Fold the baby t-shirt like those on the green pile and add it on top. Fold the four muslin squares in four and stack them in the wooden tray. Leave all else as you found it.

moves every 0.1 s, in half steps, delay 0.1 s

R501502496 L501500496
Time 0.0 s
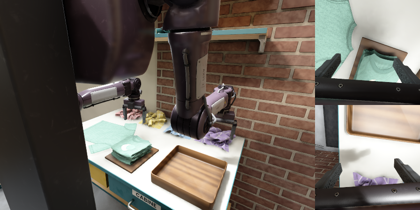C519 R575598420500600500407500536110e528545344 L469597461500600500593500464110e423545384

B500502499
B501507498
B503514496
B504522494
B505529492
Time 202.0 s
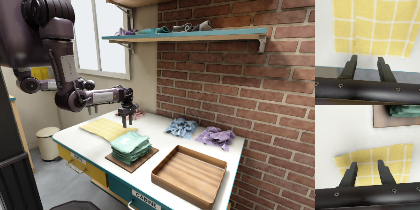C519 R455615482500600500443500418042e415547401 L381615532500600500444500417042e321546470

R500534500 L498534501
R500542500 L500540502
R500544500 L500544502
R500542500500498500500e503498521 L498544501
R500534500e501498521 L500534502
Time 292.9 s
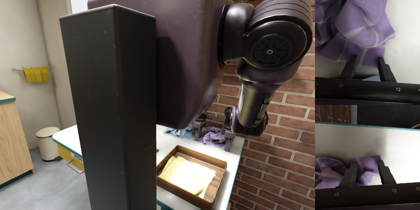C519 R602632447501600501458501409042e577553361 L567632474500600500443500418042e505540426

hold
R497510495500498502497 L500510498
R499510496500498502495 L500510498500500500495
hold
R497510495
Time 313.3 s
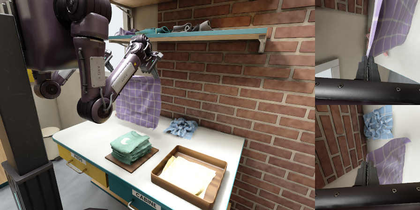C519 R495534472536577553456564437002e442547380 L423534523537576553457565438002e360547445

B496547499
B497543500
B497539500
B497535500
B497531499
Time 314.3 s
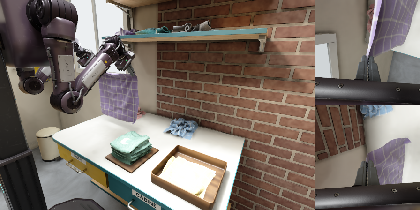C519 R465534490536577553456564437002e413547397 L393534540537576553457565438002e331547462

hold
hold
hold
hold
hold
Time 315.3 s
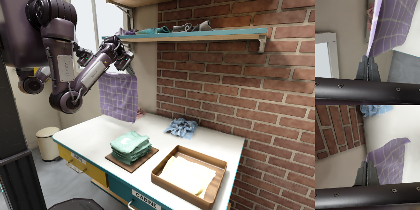C519 R465534490536577553456564437002e411547398 L392534540537576553457565438002e330547463

R512500527 L510500527
R525502559498500500500 L521502558498500501500
R533508578498500501500 L527508578
R535514580498500501500 L528514582498498501500
R522516563 L516516563498498501500
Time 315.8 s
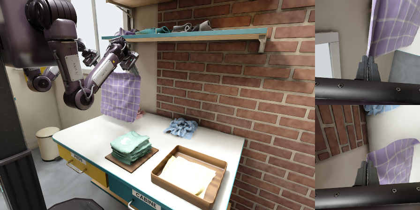C519 R471536503535578552456563436002e420547407 L398536553536577552456563436002e336546471

R510520535498500500500 L506520536498500501500
R495532503498500501500 L493530504498500501500
R486544480497500503500 L484542482497500503500
R477554466495500505500 L477554466495500505500
R473558459493500504500 L473560459493500504500
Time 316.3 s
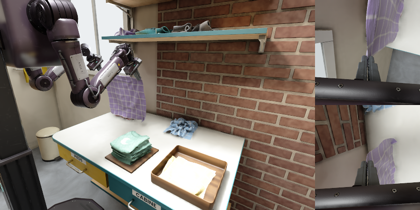C519 R472545508534580549455560434002e425546409 L398545559534580549454560434002e332545478

R470556454491500504500 L468556454493500504500
R466550451490500506500 L464550451492500506500
R463546446492500506500 L463544446490500506500
R462542444492500506500 L462542444490500506500
R462544442490500506500 L462544444492500506500
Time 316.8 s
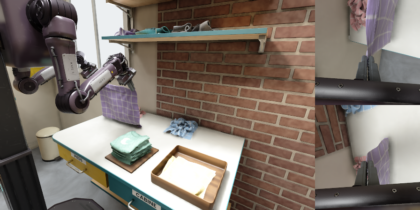C519 R462560495529585543452552430002e420546393 L389560545530586542452552429002e318547468

R462546444490500506500 L461546446492500506500
R463546448490500506500 L463546448490500506500
R465546449490500508500 L465546449490500508500
R465546449490500508500 L465548449490500508500
R463548448490500506500 L463548448490500506500
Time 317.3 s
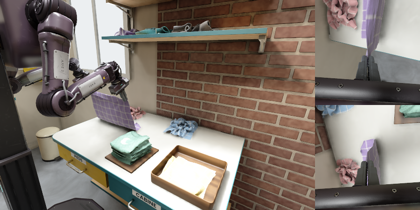C519 R452573480524591535449542425002e415543378 L379573530524591535448542426002e303545460

R463548448490500506500 L463548448490500506500
R465548447490500506500 L465548449490500506500
R465548449493500504500 L467548449493500504500
R467548449493500504500 L467548449493500504500
R467548449495500505500 L464550451495500505500
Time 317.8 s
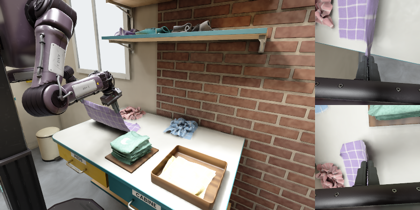C519 R443587466519594528447534422002e418536363 L369586516519594528447534422002e282536463

R466550451495500503500 L466550451495500503500
R466552453495500503500e545468467 L468552452496500501500
R469554456e536472476 L470554452496500501500
R471556456498500501500e537476484 L469556456498500501500
R473556457498500501500 L471558458498500501500
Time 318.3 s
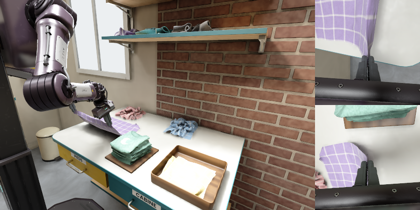C519 R433603452516596524446529421002e431526352 L359603502516596523446529421002e266520484

R474560461 L474560463
R475562466498500501500 L477562468500500502500
R479564468 L478564470
R482564471498500501500 L482564473498500501500
R487554478 L485554478
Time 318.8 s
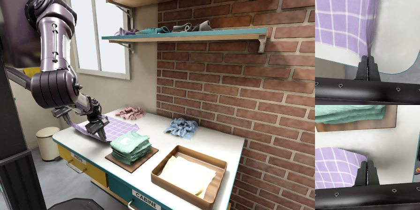C519 R427619443515596522446527421002e433525352 L354619494515596522446527421002e267520486

R489542485 L490540483
R496522493 L494522490
L499506498
hold
hold
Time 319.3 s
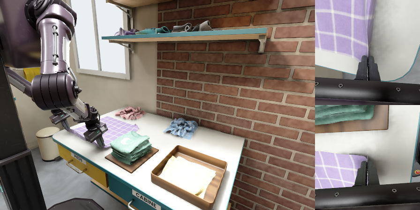C519 R426627441515596522445526420002e432527354 L352627492515596522446526420002e269523484

R499500498
hold
L498498500
L496498501
hold
hold
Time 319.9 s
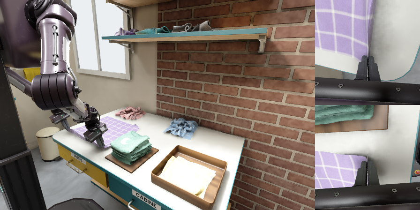C519 R426627441515597522445526420002e432527354 L352626492515596522446526420002e269523484

L498498500500500502500
hold
hold
R500500498495500503500 L500500498498500501500
R499500498493500504500 L500502498493500504500
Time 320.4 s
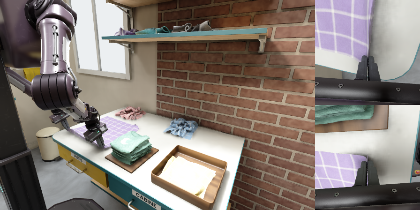C519 R426627441514597521445526420002e431527354 L352626492514597521445525420002e269523484

R499500498490500508500 L499502496488500507500
R499502496486500509500 L497502495488500509500
R497502495486500509500 L499504496487500511500
R497502495486500509500 L497504495485500511500
R497504495486500509500 L497502495485500511500
